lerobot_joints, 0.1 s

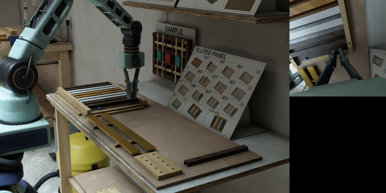R joints -14 34 6 93 -4 54 -68, 533 165 934, 0 0 -100, 100 -1 0, 10. Torso joints 339. Base. Camera -220 -1288 1418, 47 83 -29, 87 -49 0
{"j1.pos": -13.7, "j2.pos": 33.8, "j3.pos": 6.1, "j4.pos": 92.7, "j5.pos": -4.2, "j6.pos": 53.8, "j7.pos": -68.4, "grip.pos": 8, "t1.pos": 339.4, "forward.pos": 0.0, "left.pos": 0.0, "turn_left.pos": 0.0}

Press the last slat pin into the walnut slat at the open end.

{"j1.pos": -13.6, "j2.pos": 33.9, "j3.pos": 6.2, "j4.pos": 93.1, "j5.pos": -4.1, "j6.pos": 53.2, "j7.pos": -68.6, "grip.pos": 0, "t1.pos": 339.5, "forward.pos": 0.0, "left.pos": 0.0, "turn_left.pos": 0.0}
